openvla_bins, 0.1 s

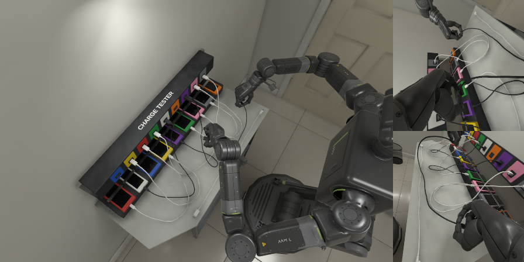R 237 -129 1194, 7 60 80, -94 30 -14, 0, tips 18 39 106, 20 53 108, 7 45 63, -10 43 56, -22 42 51. L 42 33 997, -57 22 79, -34 81 -48, 4, tips 18 -33 106, 18 -60 108, 7 -45 62, -10 -43 56, -22 -42 51. Base. Camera 1049, -1 -48 -88

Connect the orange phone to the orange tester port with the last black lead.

124 124 130 127 122 119 0 128 128 128 128 128 128 128 128 128 128 128 128 128 128 128 119 113 130 128 136 138 0 128 127 128 128 129 128 128 128 128 128 128 128 128 128 128 128 128 128
